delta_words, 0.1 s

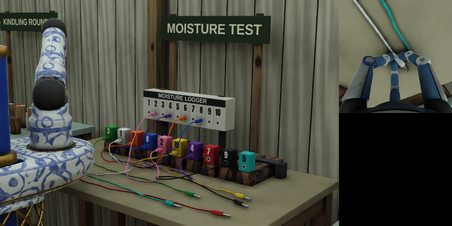R -453 570 2046, 1 100 -1, -93 1 37, 9, tips 0 -11 145, 14 8 145, -10 3 144. Base. Camera 1364, 0 18 98, 100 -1 0

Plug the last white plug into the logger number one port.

R down 2 away 1 tipaway 0 close 9t500508496i486492493m510498495 B500500500
